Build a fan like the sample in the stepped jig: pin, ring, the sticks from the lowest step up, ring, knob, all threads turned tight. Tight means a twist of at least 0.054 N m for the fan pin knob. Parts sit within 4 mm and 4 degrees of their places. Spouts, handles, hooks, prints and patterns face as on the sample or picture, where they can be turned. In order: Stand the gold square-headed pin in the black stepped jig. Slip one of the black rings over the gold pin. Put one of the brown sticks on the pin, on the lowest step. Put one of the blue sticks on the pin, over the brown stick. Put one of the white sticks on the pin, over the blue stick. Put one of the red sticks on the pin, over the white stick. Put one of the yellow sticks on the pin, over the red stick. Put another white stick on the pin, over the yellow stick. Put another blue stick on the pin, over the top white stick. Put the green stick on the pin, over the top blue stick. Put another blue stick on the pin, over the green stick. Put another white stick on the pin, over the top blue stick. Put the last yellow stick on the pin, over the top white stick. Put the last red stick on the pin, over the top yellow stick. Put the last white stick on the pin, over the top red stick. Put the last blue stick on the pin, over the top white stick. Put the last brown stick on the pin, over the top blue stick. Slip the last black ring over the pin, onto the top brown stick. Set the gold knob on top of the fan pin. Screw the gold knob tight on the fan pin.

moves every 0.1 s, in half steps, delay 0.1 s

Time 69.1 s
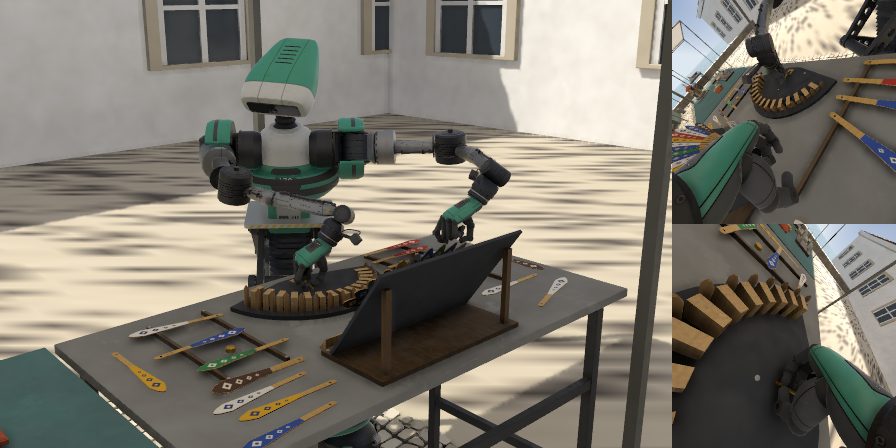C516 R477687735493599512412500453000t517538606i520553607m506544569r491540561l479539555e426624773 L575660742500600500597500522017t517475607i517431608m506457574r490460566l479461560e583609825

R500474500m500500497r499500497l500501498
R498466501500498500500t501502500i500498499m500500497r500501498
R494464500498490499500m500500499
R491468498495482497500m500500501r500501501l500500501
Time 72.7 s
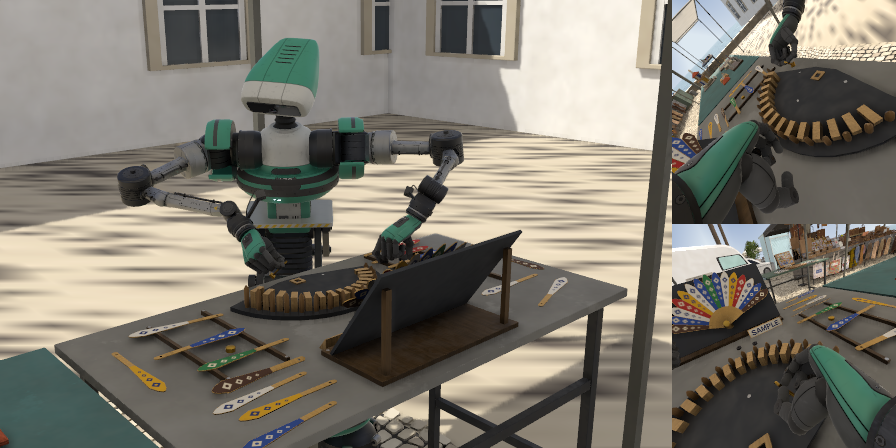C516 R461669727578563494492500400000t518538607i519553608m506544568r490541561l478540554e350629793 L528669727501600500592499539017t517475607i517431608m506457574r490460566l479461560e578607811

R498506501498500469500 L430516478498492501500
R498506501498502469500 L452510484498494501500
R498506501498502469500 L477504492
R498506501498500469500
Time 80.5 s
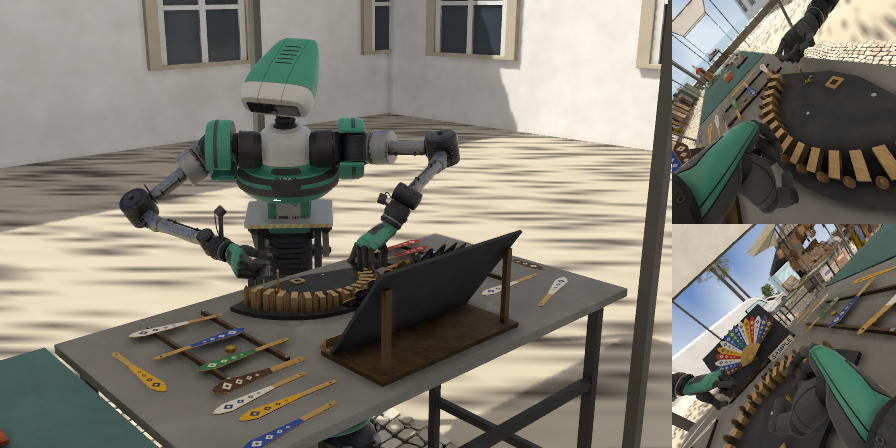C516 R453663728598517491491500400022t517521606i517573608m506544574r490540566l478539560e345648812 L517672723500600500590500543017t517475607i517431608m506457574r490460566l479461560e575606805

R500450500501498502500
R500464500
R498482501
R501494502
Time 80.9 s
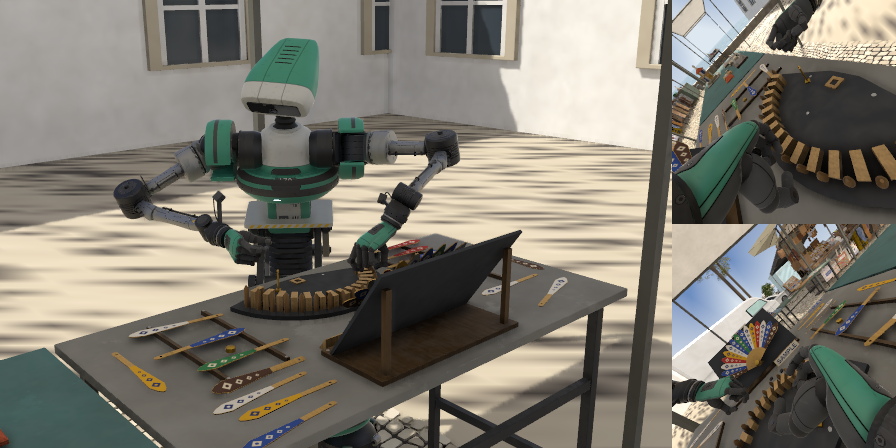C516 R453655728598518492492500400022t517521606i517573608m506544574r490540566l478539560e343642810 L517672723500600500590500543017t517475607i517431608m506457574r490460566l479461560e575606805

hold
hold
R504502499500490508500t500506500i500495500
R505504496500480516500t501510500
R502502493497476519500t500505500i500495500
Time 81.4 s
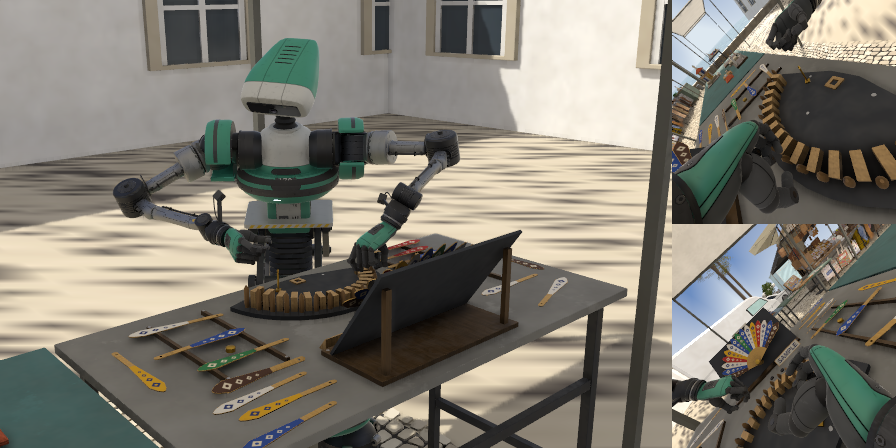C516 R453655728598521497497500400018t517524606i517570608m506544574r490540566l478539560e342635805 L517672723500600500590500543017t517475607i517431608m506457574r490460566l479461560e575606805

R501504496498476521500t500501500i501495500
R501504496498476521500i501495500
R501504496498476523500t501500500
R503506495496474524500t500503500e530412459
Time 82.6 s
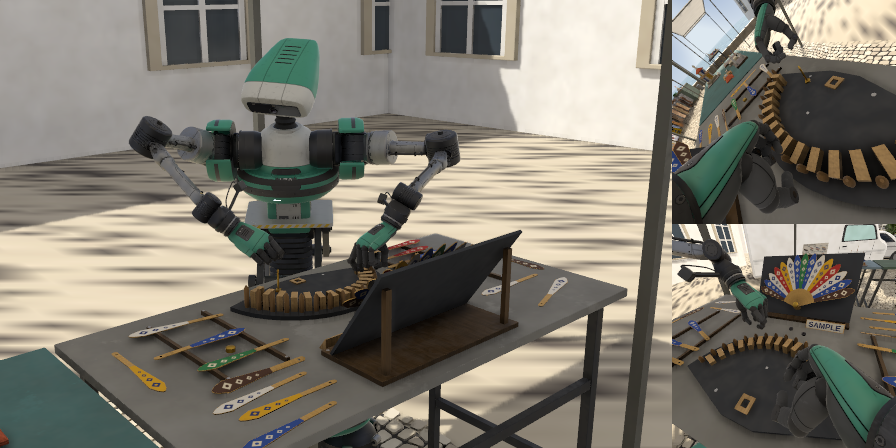C516 R456663727534584542577500437007t517531606i518562607m506544574r490540566l478539560e372589779 L517672723500600500590500543017t517475607i517431608m506457574r490460566l479461560e575606805

R514514505452440523500
R512516507453440519500e524502489
R510514506456446512500e509508494
R507512504460454507500e503508495
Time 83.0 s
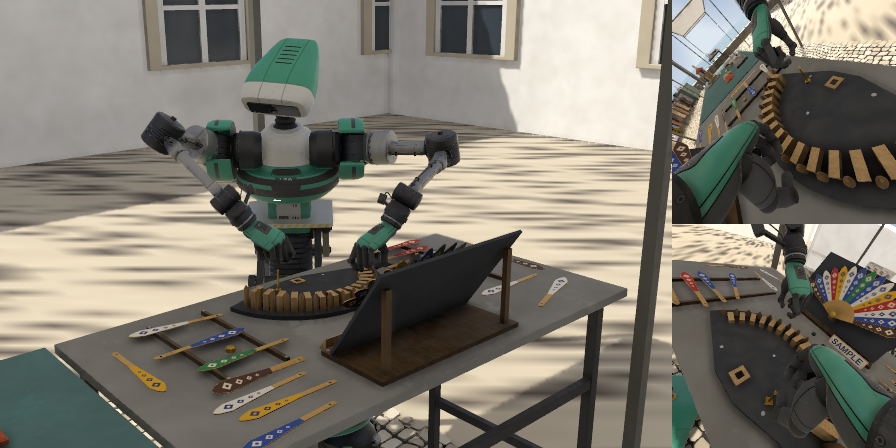C516 R458666727505598519597500475007t517531606i518562607m507544574r490540567l478539560e378588776 L517672723500600500590500543017t517475607i517431608m506457574r490460566l479461560e575606805

R505508503470466504500e498506499
R503504503480478501500e498500501
R501504504492488500500
R501500502498496499500
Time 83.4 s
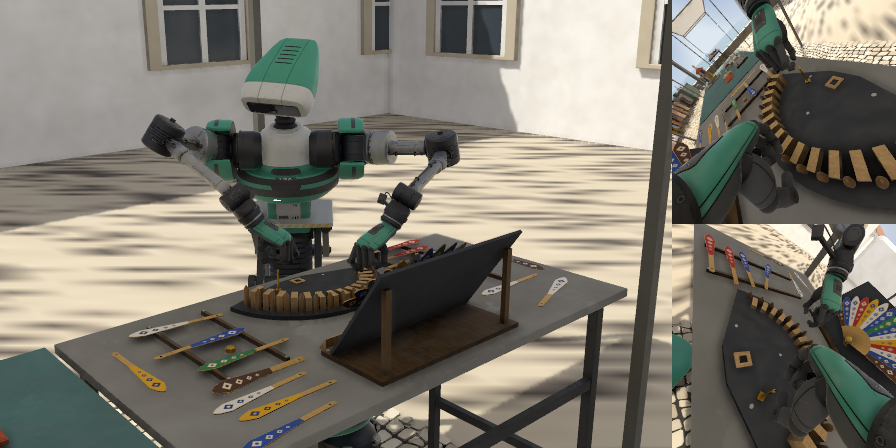C516 R458668726500600500600500497007t517531606i518562607m507544574r490540567l478539560e377589776 L517672723500600500590500543017t517475607i517431608m506457574r490460566l479461560e575606805

hold
hold
hold
R497510503
R495522504
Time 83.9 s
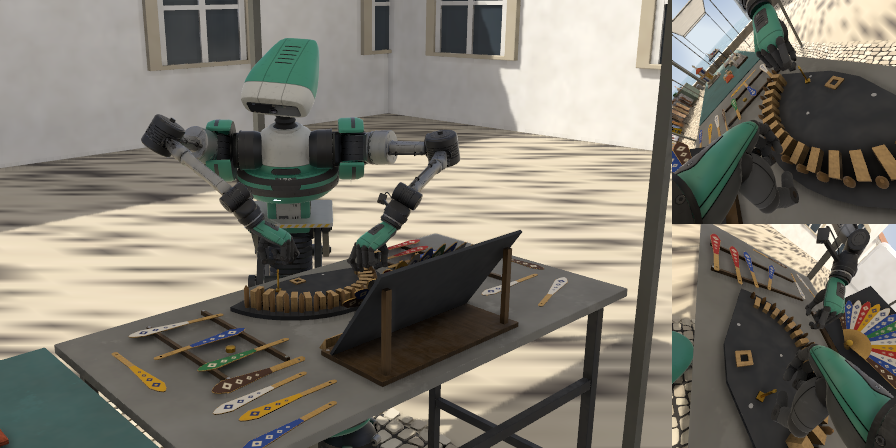C516 R458668726500600500600500498007t517531606i518562607m507544574r490540567l478539560e377589776 L517672723500600500590500543017t517475607i517431608m506457574r490460566l479461560e575606805

R497530503
R498528501
R500524500
R500520500
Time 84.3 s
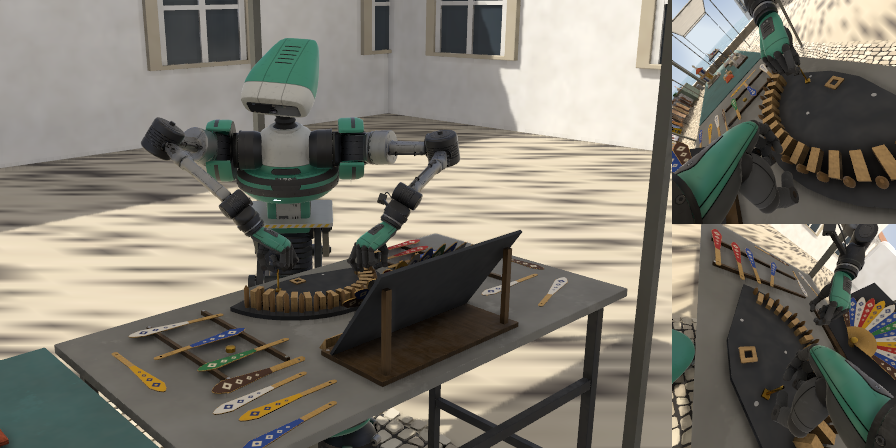C516 R458674727500600500600500498007t517531606i518562607m507544574r490540567l478539560e377592775 L517672723500600500590500543017t517475607i517431608m506457574r490460566l479461560e575606805

R500512500
R500504500
hold
hold
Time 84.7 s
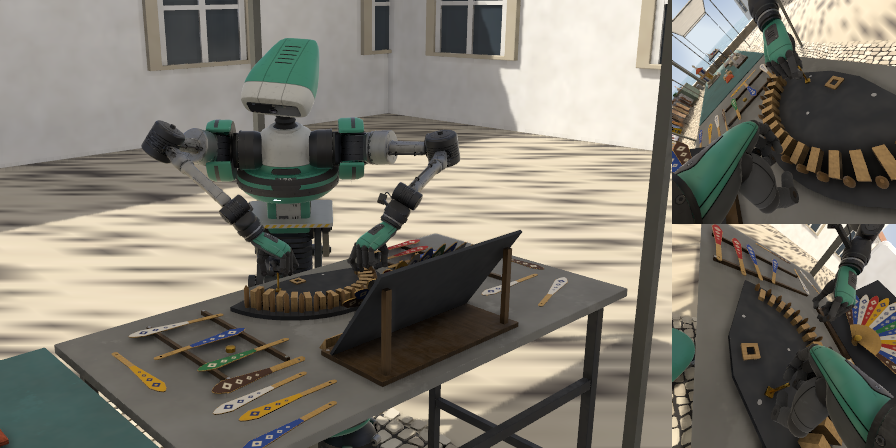C516 R458676727500600500600500498007t517531606i518562607m507544574r490540567l478539560e377593775 L517672723500600500590500543017t517475607i517431608m506457574r490460566l479461560e575606805

hold
Rt500505500i500495500
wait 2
Ri500495500
Rt500501500
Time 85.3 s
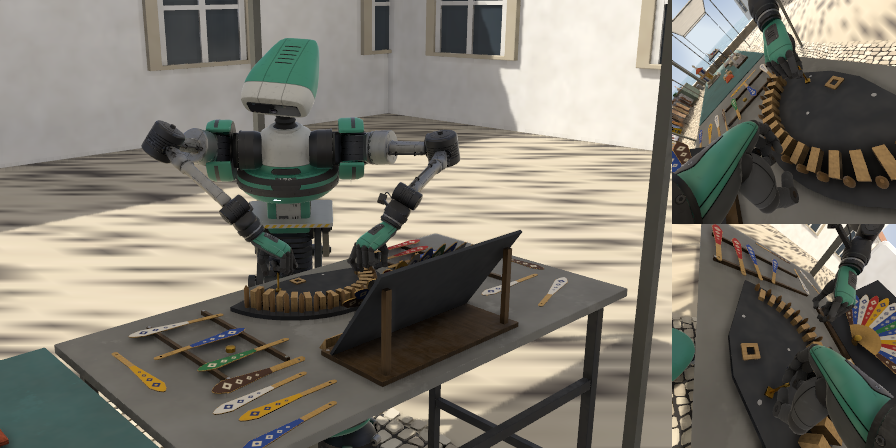C516 R458676727500600500600500498000t517536606i518557608m507544574r490540567l478539560e377593775 L517672723500600500590500543017t517475607i517431608m506457574r490460566l479461560e575606805

Rt500501500i501495500
Rt500502500i501495500
Rt500499500i500499500
Rt500501499i500499499m500500498r500500498l501500498
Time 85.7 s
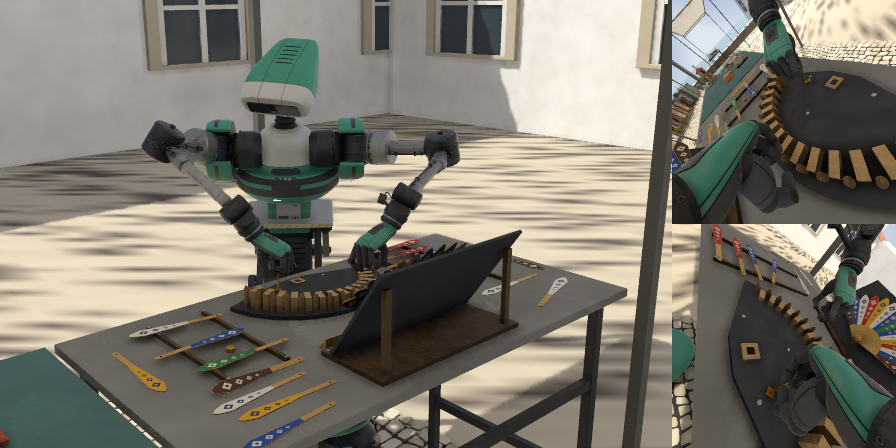C516 R458676727500600500600500498000t517536607i519553609m507544574r490540567l478539560e377593775 L517672723500600500590500543017t517475607i517431608m506457574r490460566l479461560e575606805

Rm500500497r500500497
Rt501504499i501497499m500500497l501500497
Rm500500497r500500497
Rm500500497l500500498
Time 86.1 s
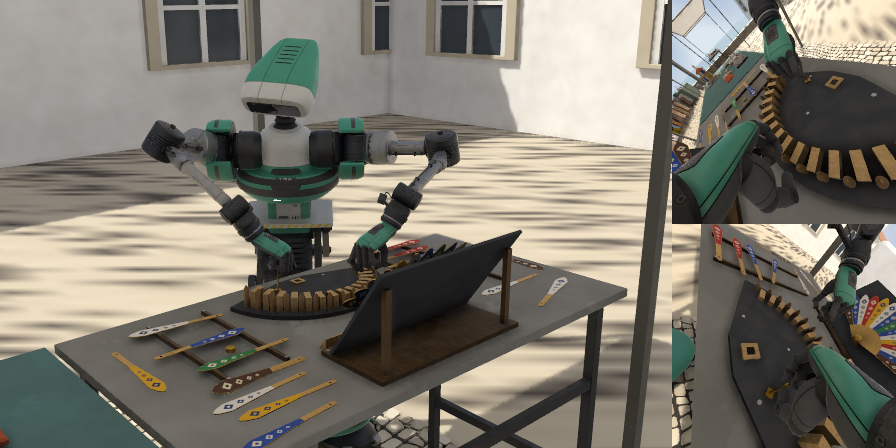C516 R458676727500600500600500498000t518537606i520553608m507544571r490540563l479539557e377593775 L517672723500600500590500543017t517475607i517431608m506457574r490460566l479461560e575606805

Rt500502499r500501498
Rr500501498l500501498
hold
R501494502
R501482502
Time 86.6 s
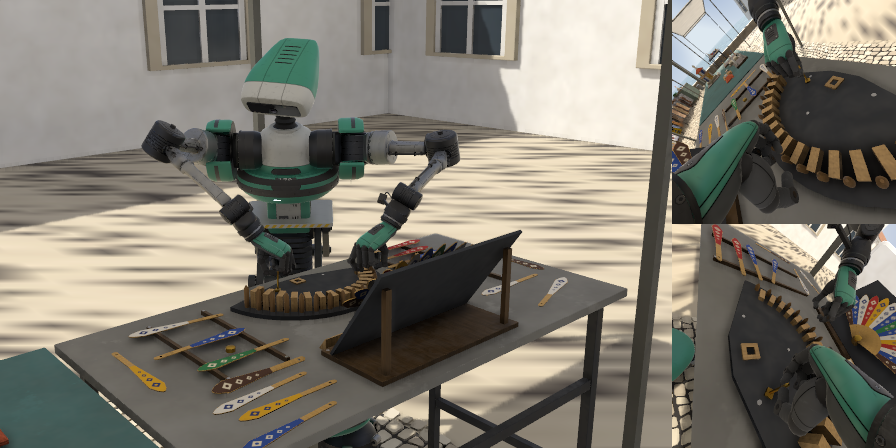C516 R458676727500600500600500498000t517537606i520553608m507544569r490541561l479540555e377593775 L517672723500600500590500543017t517475607i517431608m506457574r490460566l479461560e575606805

R503474503501496502500
R506474507502490501500
R509482512504486501500
R512492515504484501500
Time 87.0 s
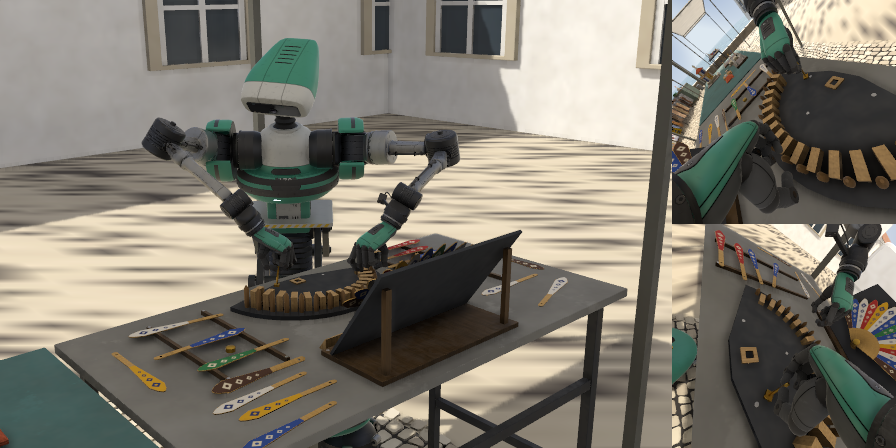C516 R459672728500600501600500502000t517537606i520553609m507544569r490541561l479540555e378591775 L517672723500600500590500543017t517475607i517431608m506457574r490460566l479461560e575606805

R512498515504482501500
R512500515505482503500
R512500515505480503500
R515500517505480503500
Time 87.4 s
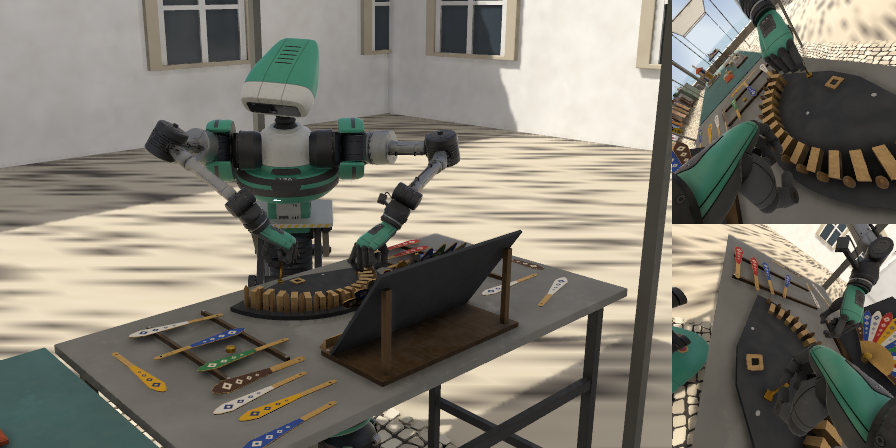C516 R461671731498600504599502515000t517537606i520553609m507544569r490541561l479540555e382593774 L517672723500600500590500543017t517475607i517431608m506457574r490460566l479461560e575606805

R513500517505482503500
R515500517503482503500
R513500517503482503500
R513500517505480503500
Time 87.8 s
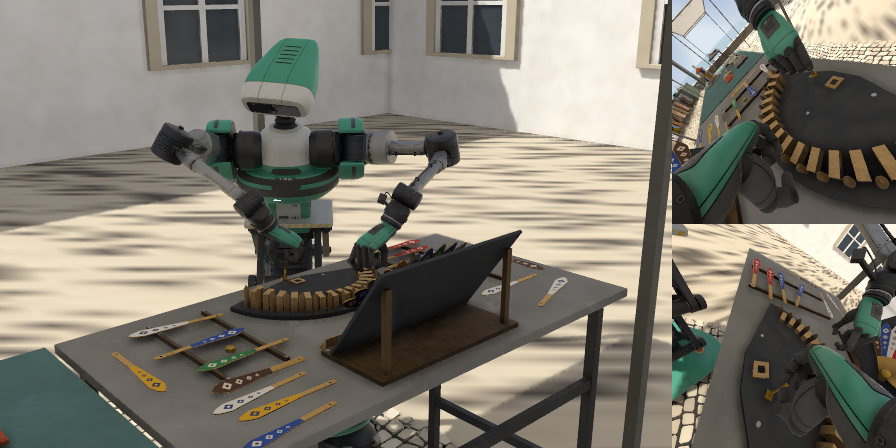C516 R464672734495600506596503528000t517537606i520553609m507544569r490541561l479540555e386594772 L517672723500600500590500543017t517475607i517431608m506457574r490460566l479461560e575606805

R512500515505482503500
R514498515503482503500
R515498517503482503500
R515500517503480503500
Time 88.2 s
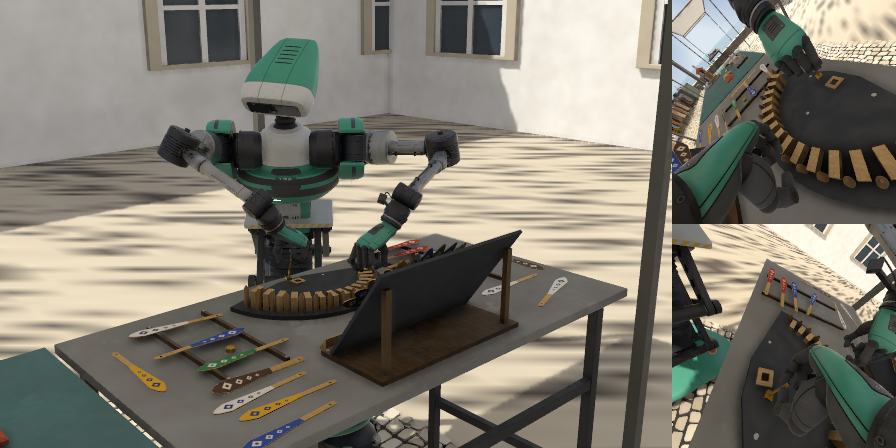C516 R467671738492599508591504541000t517537606i520553609m507544569r490541561l479540555e391596771 L517672723500600500590500543017t517475607i517431608m506457574r490460566l479461560e575606805

R513500517504480505500
R513500517504482505500
R513500517503482503500
R513500517503482503500
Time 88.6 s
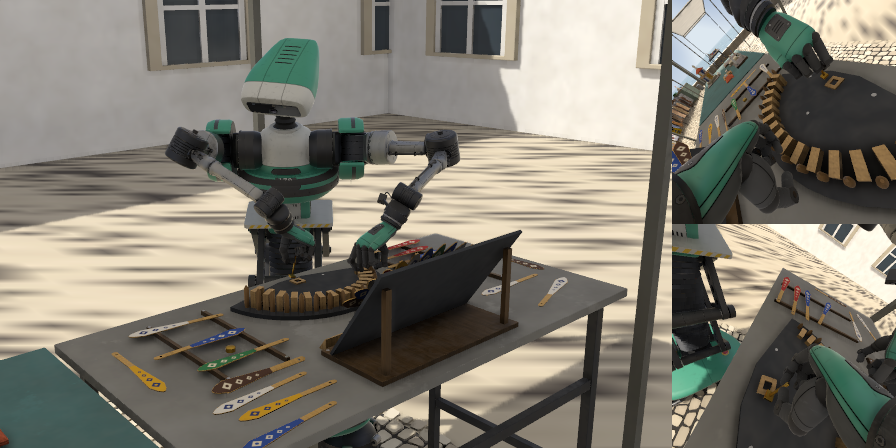C516 R469672741487599509585506553000t517537606i520553609m507544569r490541561l479540555e396597770 L517672723500600500590500543017t517475607i517431608m506457574r490460566l479461560e575606805

R512500515503482503500
R511504511503486503500
R506508509501490504500
R501504504501496502500
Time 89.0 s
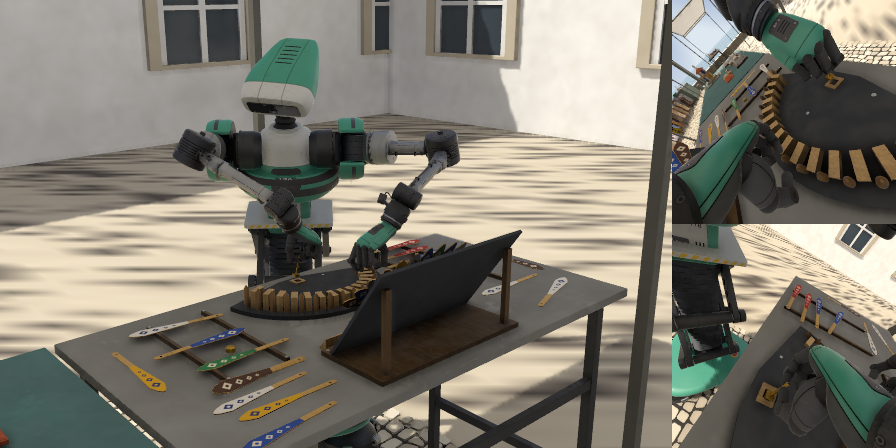C516 R472672744484598510578507562000t517537606i520553609m507544569r490541561l479540555e401598769 L517672723500600500590500543017t517475607i517431608m506457574r490460566l479461560e575606805

R501500502
hold
hold
hold
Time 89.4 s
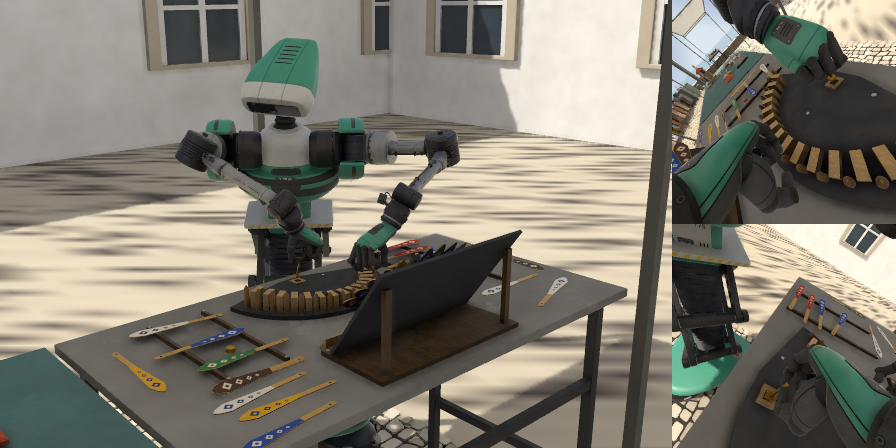C516 R472673744483598510577507563000t517537606i520553609m507544569r490541561l479540555e401599769 L517672723500600500590500543017t517475607i517431608m506457574r490460566l479461560e575606805

hold
hold
R500500500
R500502500502500499500
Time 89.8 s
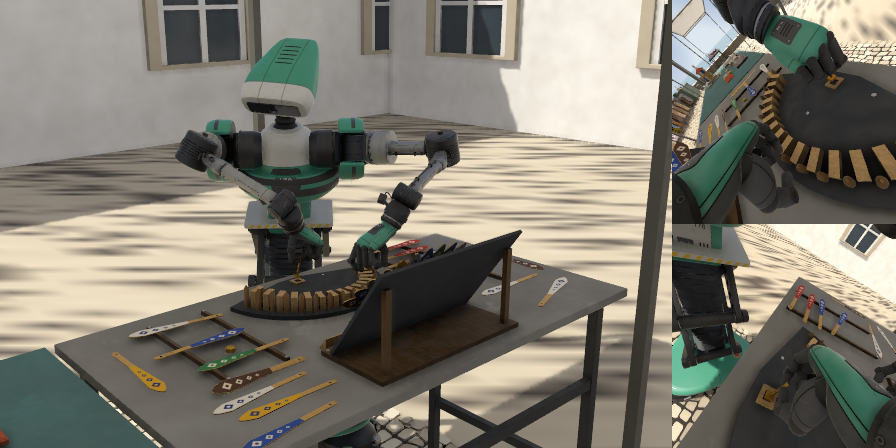C516 R472673744483598510577507563000t517537606i520553609m507544569r490541561l479540555e401599769 L517672723500600500590500543017t517475607i517431608m506457574r490460566l479461560e575606805

R500504500
R500504500502500499500
R500502500502500499500
R502502499
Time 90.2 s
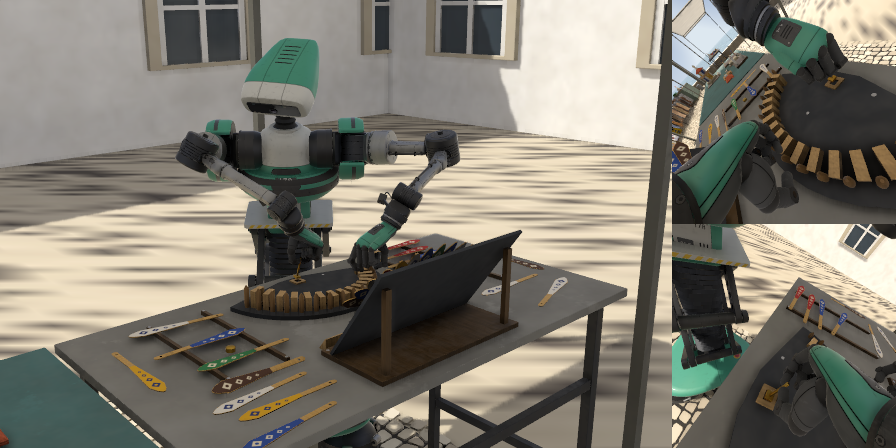C516 R472674744484598511577506563000t517537606i520553609m507544569r490541561l479540555e402600769 L517672723500600500590500543017t517475607i517431608m506457574r490460566l479461560e575606805

R502504499504500499500
hold
R500504500
R500504500
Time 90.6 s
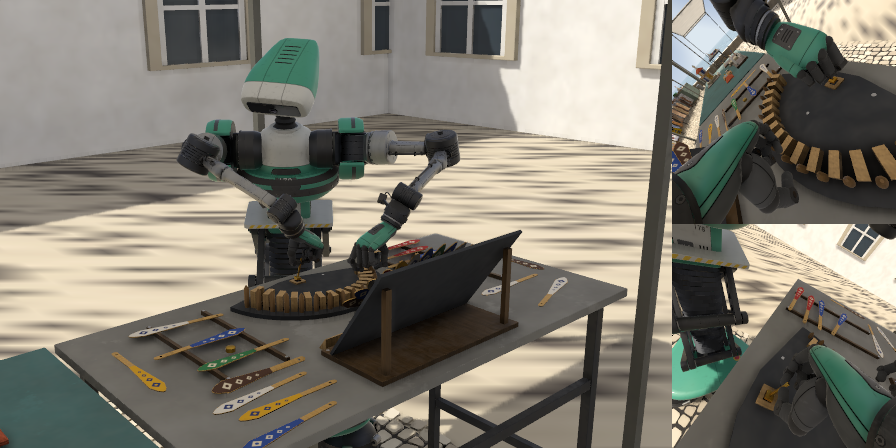C516 R472674744484598513577504563000t517537606i520553609m507544569r490541561l479540555e402601769 L517672723500600500590500543017t517475607i517431608m506457574r490460566l479461560e575606805

R502504499
R502502499
R504502501
hold
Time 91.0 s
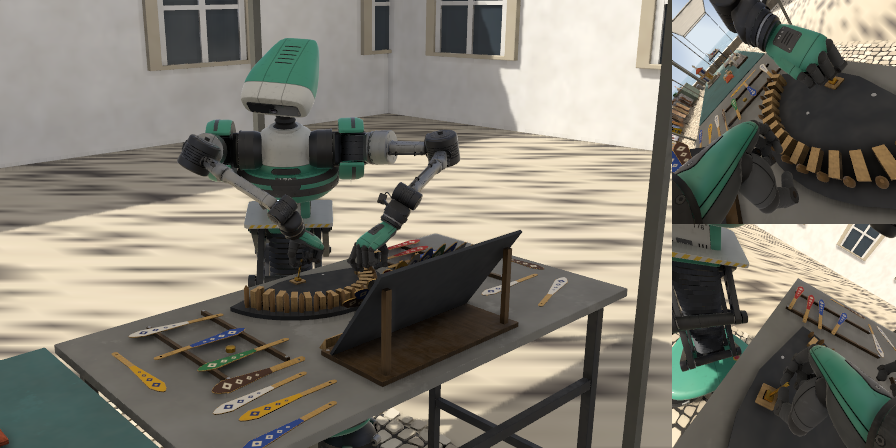C516 R473675744484598513578504563000t517537606i520553609m507544569r490541561l479540555e403602769 L517672723500600500590500543017t517475607i517431608m506457574r490460566l479461560e575606805

R501500502499498496500
R498500501500498494500
hold
hold
